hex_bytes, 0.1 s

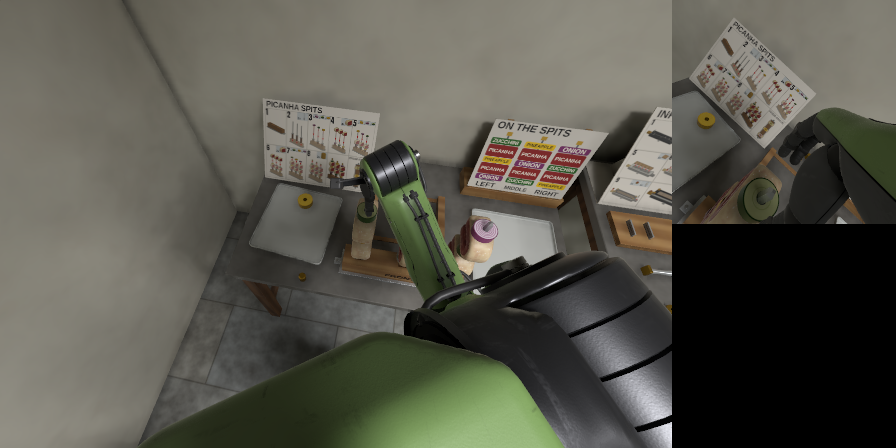R 72 547 386, 2 100 -7, 2 7 100, 69, tips 15 5 124, 24 88 125, 6 89 125, -10 40 66. Base. Camera 953, 0 87 50, 100 0 0

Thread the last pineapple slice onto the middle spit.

8008008008008008004A380080080080080080080080080080080080083C800825
